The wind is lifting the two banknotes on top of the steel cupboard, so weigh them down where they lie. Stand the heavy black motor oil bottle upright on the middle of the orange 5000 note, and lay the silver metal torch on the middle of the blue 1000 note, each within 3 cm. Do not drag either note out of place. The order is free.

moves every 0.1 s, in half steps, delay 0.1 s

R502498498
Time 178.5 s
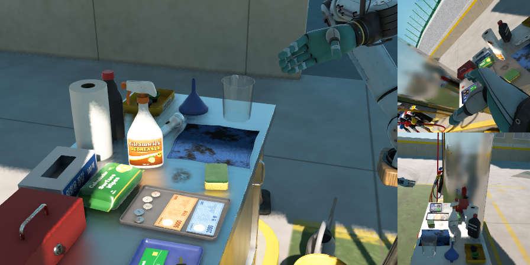C527 R558574487453520414417522551096t515488623i521606624m504606625r487607622l472604602e610576610

R496504506502500500500t500503501i500497501m500496500r500496500l500497501
R489512518504500500500t500507501i500493501m500493500r500493500l500495503
R477524537506500500500t500510501i500490501m500490500r500490500l500493504
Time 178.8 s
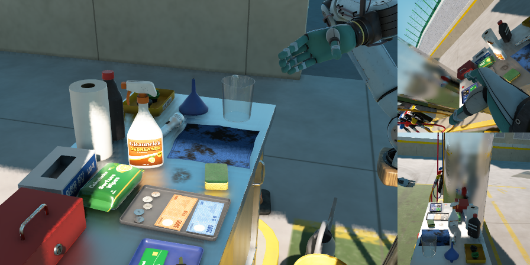C527 R558574487453520414417522551096t515488623i521605624m504606625r487606622l472603603e610576611

R466534553510500500500t500511500i500490500m500489500r500490500l500494503
R454544572514500498500t500510500i500490500m500489500r500489500l501494503
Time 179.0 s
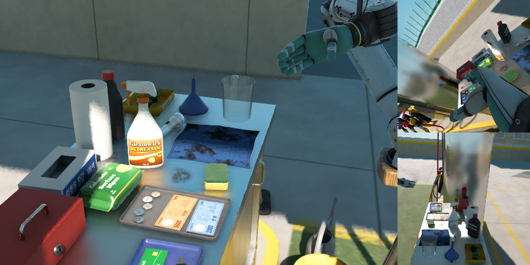C527 R556576489453521414417521551089t515495624i521598626m504599625r488600622l472600605e610578613

R445554586518500497500t500511500i500490500m500489500r500489500l501494503
R437560596522500497500t500511500i500489500m500489500r500489500l500492503
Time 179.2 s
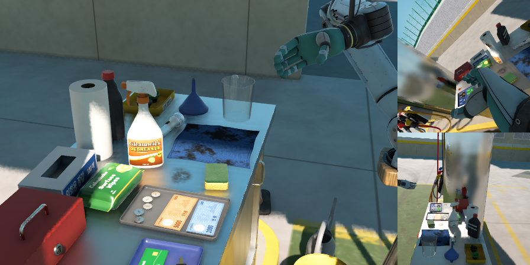C527 R553579494453524415417520552076t515501624i521592625m504592625r488593622l472596607e611582617

R433564602526502497500t500511500i500489500m500489500r500489500l500491502
R431566604528502495500t500507500i500498500m500499500r500495500l500492500
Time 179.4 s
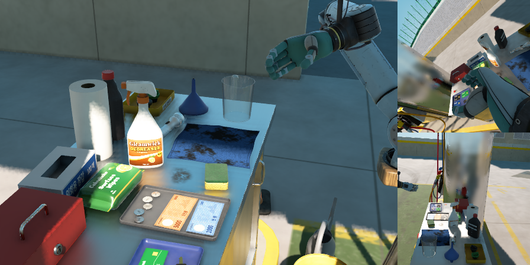C527 R548584502453529417417517553062t515508624i521585626m504585625r488586622l473590609e612587622

R431566604530502495500t501520497i500491499m500496499r500496500l500494499
R429568604534502495500t500499500i500498500m500498500l500503499e525550545
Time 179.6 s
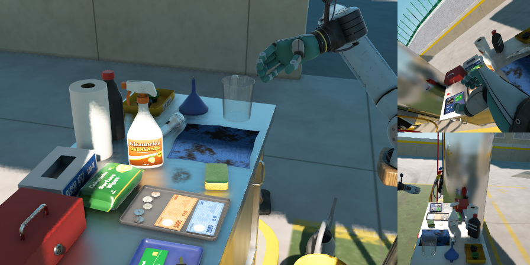C527 R542590510453536419417514554051t515514624i521580626m504580625r488580622l473584611e614592627

R429568604536502495500t500500501m500499500l499503499
R429568604536500495500t499493501m500498500l500498500
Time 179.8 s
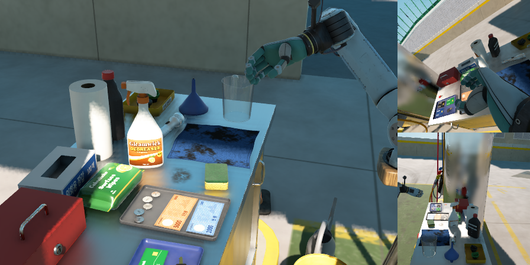C527 R535597521453545424418510556042t515520624i521576625m504579625r488579622l473585610e617598632

R429568602536500495500t500498500m500499500
R429568602538502495500l500497500
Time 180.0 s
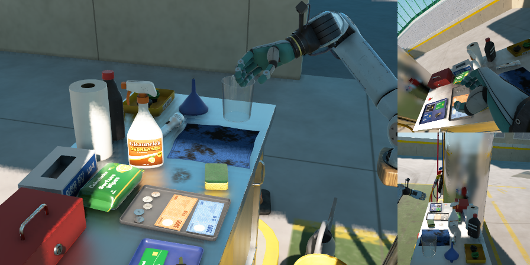C527 R531601527454551427418506557046t515517625i521577626m504579625r488578622l473583609e618599633

R429568602538502495500e515518516
R429568602540502495500e508518514
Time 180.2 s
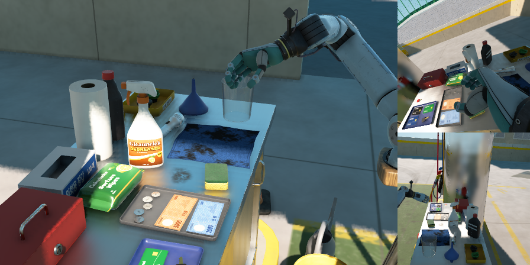C527 R525607536455559433418502557047t515516624i521578626m504578625r488578622l473581610e620602635

R429570602538502495500
R429570602538502495500
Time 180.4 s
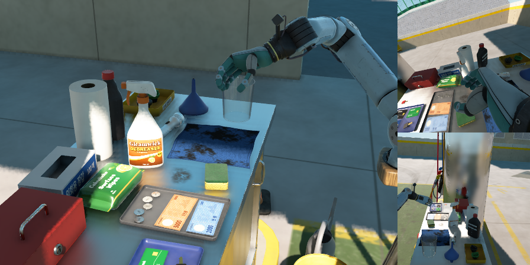C527 R518614546456568441418496557047t515516624i521578626m504578625r488578622l473580609e621604637

R429570600538502495500
R431570600538502495500e494514504
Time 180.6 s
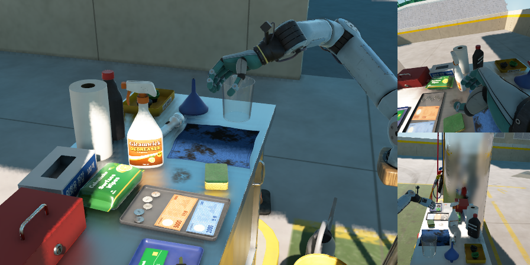C527 R514619553456572447418492557047t515516624i521578626m504578625r488578622l473580609e621604637

R431570600538502497500
R431572600536502497500
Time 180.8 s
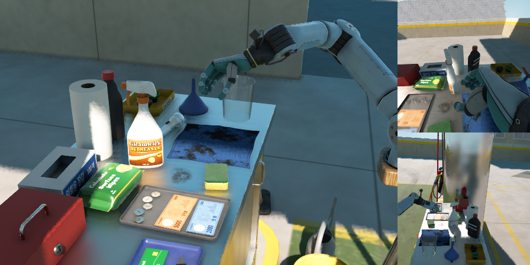C527 R508625561457578454418488556047t515516624i521578626m504578625r488578622l473580609e621605637

R429572600534502497500
R429574600532502495500e476524501
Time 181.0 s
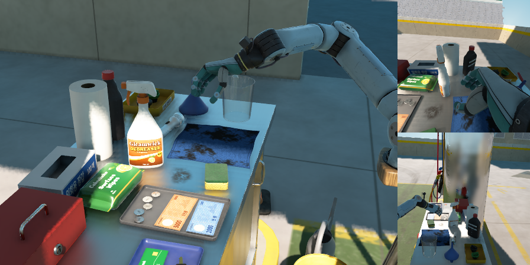C527 R502631569458583463418483555047t515516624i521578626m504578625r488578622l473580609e620607638

R429574600530502495500e474530503
R431574598526500497500e472536503
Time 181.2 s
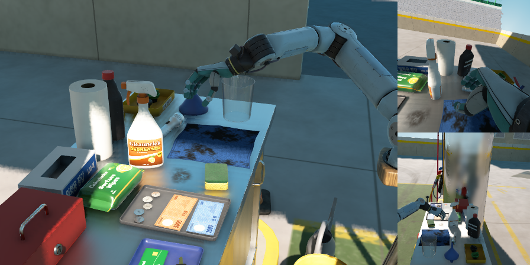C527 R497637578459586470418479553047t515516624i521578626m504578625r488578622l473580609e618608638

R433572594524500497500e472538503
R439568590520500497500
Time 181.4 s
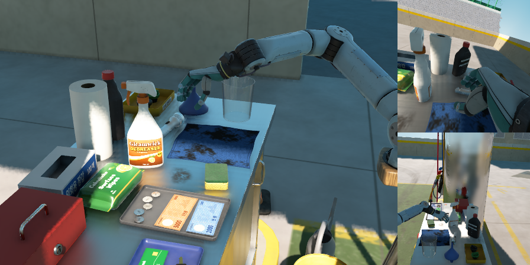C527 R489644588460589478418476551047t515516624i521578626m504578625r488578622l473580609e615612638

R443564582516502499500
R452558570510502500500
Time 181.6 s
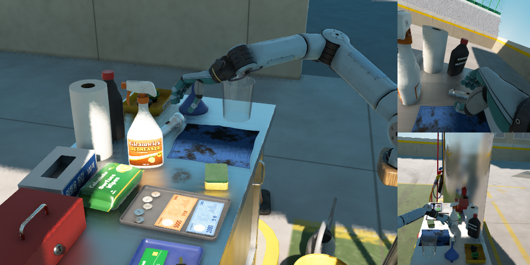C527 R486649594461590482417474550047t515516624i521578626m504578625r488578622l473580609e614614638

R458550559
R468542547e486536504
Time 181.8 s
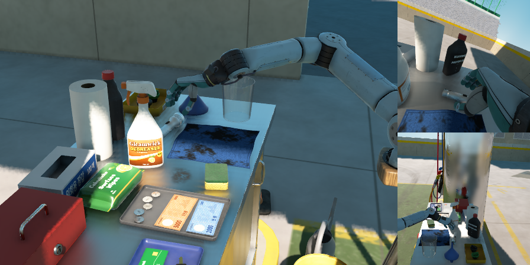C527 R480655601461591485418473550047t515516624i521578626m504578625r488578622l473580609e611618638

R475536535e488534504
R485524521
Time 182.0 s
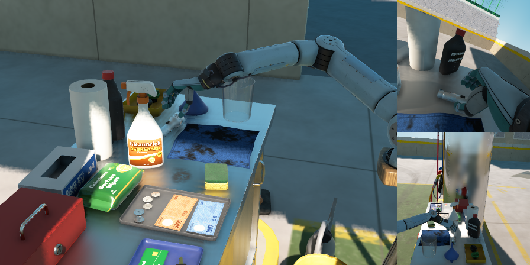C527 R478658604461591486418473549047t515516624i521578626m504578625r488578622l473580609e610619638

R492514510
hold
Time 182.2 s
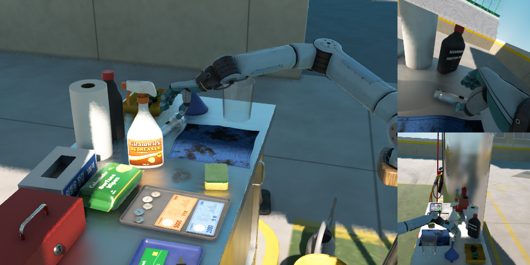C527 R476660607461591486418472549047t515516624i521578626m504578625r488578622l473580609e609622638

hold
hold
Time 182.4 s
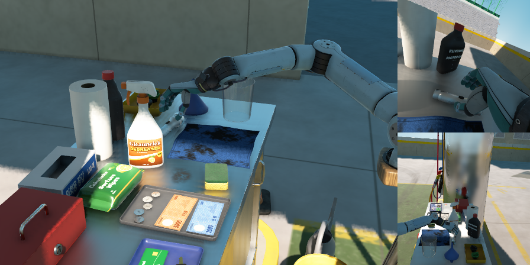C527 R476661607461591486418472550047t515516624i521578626m504578625r488578622l473580609e609622639

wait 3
R504494496
hold
hold
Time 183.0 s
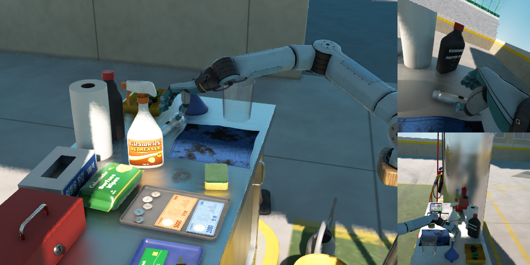C527 R476661607461591486418472550047t515516624i521578626m504578625r488578622l473580609e609622639

hold
R500498496
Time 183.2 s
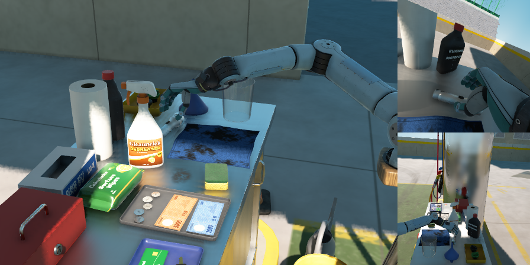C527 R476661607461591486418472550047t515516624i521578626m504578625r488578622l473580609e609622639

R492506496504500498500
R484518497510500496500
R482532497518500493500
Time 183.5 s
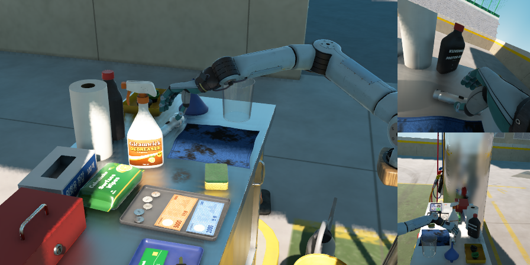C527 R476661607461591486418472550047t515516624i521578626m504578625r488578622l473580609e609622638

R484542497522498493500e467504483
R488548494524498493500e467512485
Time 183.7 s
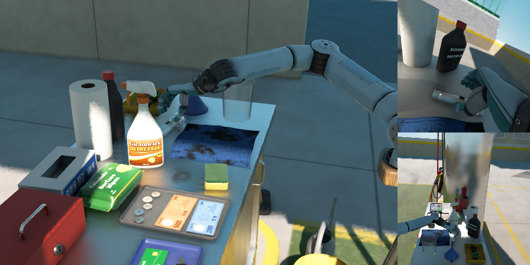C527 R474663607463592490417472549047t515516624i521578626m504578625r488578622l473580609e607622637

R492552496520500493500
R496546496514500496500
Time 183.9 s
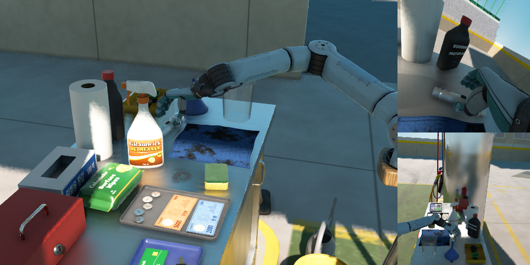C527 R473667607464593495416470546047t515516624i521578626m504578625r488578622l473580609e604622636

R498538496
R500522498
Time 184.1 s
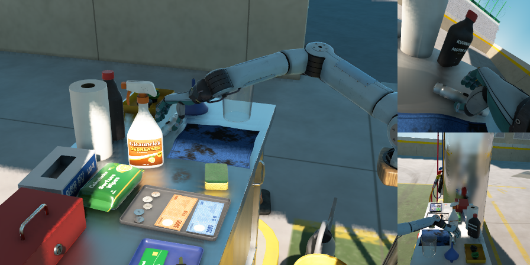C527 R472672607466594500416470545047t515516624i521578626m504578625r488578622l473580609e602624635

hold
R502502498
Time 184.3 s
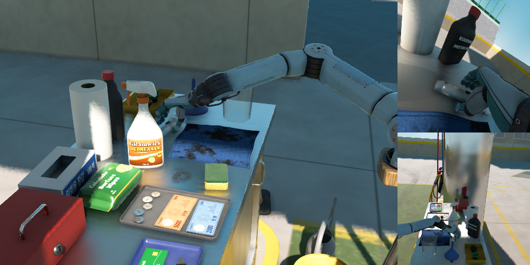C527 R472674607466594501416469544047t515516624i521578626m504578625r488578622l473580609e602625635

hold
hold
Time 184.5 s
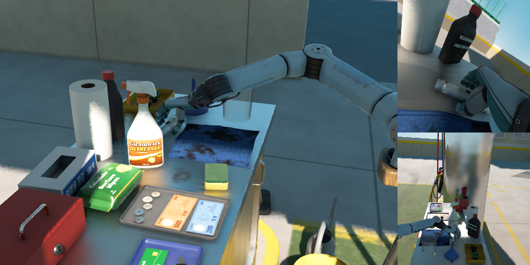C527 R472675607466594501416469544047t515516624i521578626m504578625r488578622l473580609e602625635

hold
Rt500503500i500496500m500497500r500496500l500498500
Rt500507500i500493500m500493500r500493500l500494500
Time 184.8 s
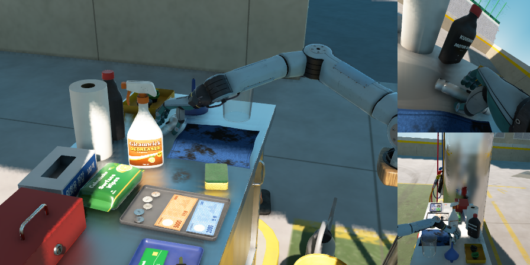C527 R472675607466594501416469544047t515516624i521578626m504578625r488578622l473580609e602625635

Rt500510500i500490500m500490500r500490500l500491500
Rt500511500i500489500m500489500r500489500l500489500
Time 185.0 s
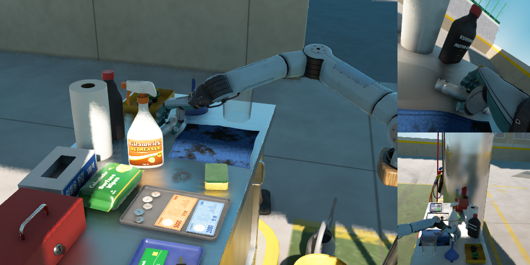C527 R472675607466594501416469544035t515522624i521571626m504572625r488572622l473575609e602625635

Rt500510500i500489500m500489500r500489500l500489500
Rt500497500i500494500r500495500l500501500
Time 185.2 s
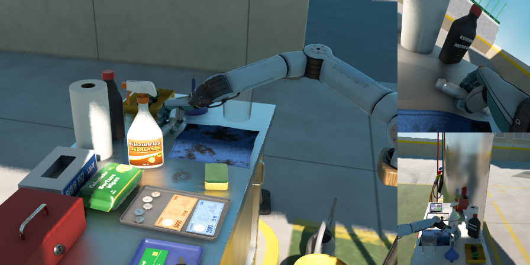C527 R472675607466594501416469544026t515526625i521566626m504567625r488566622l472570610e602625635

Rt500507498i500495498m500499499l500499500
Rt502525492i499489496m500497498r500497499l500498499
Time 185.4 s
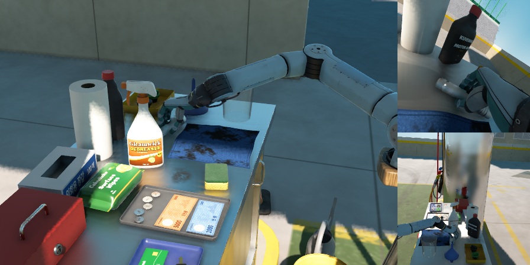C527 R472674607466594501416469544026t515523625i521564626m504564626r488563622l472570610e602625635

Rt504539484i499483493m500494496r500496499l500498499
Rt502531489i499485495m500495498l500498500
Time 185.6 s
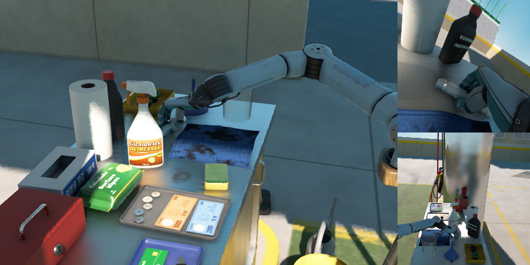C527 R472675607466594501416469544023t516526624i521564626m504564625r487563622l472568609e602625635

R502488498i500483494m500493497
R502474498i500482494
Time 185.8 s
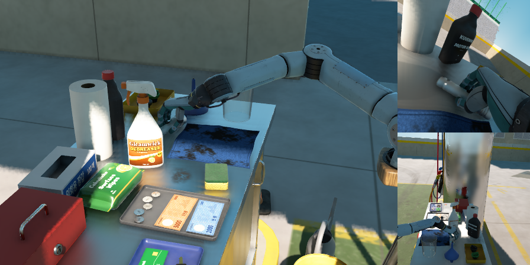C527 R472675607466594501416469544023t517528624i520565626m504565625r487563622l473567609e602625635

R508454492l500498500
R519436483t501531488i499481493m501492497r501495498e516460497
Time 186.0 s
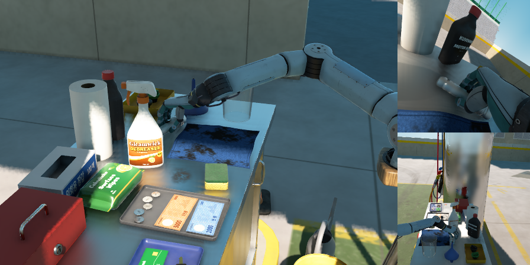C527 R472672607466594501416469544023t517527624i521565626m503565625r487563622l473567609e602623635

R539424467t501535486i499479493m501491497r501494498l500498500e524452499
R560422448502498500500t502538483i499477491m501490496l500498499e536446503
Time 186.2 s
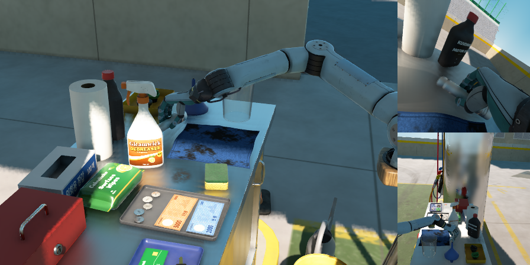C527 R474668606466594501416469544022t517527624i520565626m504564625r487563622l473566609e602621635

R576424428502496500500t502540482i500476491l500498499e542442503
R583430411502494500500l500498500e540440499
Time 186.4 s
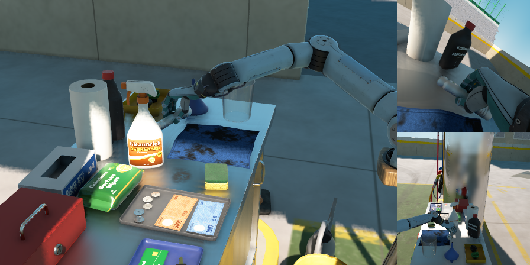C527 R480661600466594501416469544022t517528624i520565626m504564625r487563622l473564609e607615635

R585438399500492500500e536442495
R580446387500492500500e522446487
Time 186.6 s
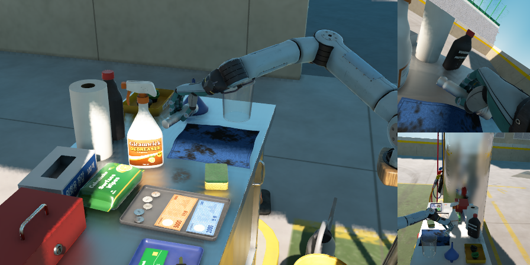C527 R485657595466594501415469543022t517528624i521565626m504564625r488563622l473564609e608613635

R572454378500492500500e507450482
R562460370502490500500l499498500e491454472
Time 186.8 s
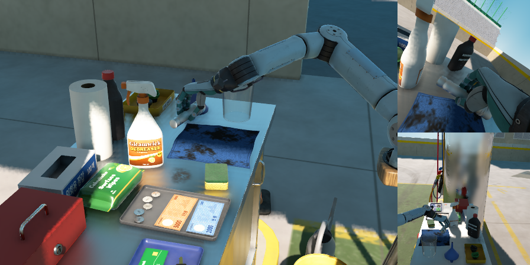C527 R491653587465594500414468541022t517528624i521565626m504564625r488563622l473564609e611609634

R550466362502490502500e475458465
R539474361502490502500e461464457
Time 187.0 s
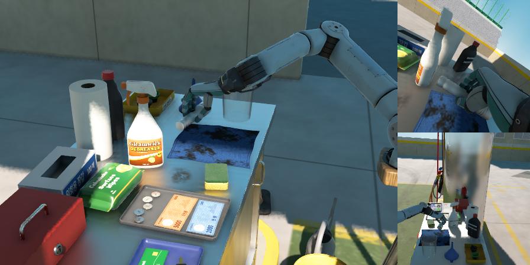C527 R496650574465594499413468538022t517528624i521565626m504564625r488563622l473564609e610603631

R529478355500490502500t501540481l500497499e446468450
R521484355500490500500e436472442
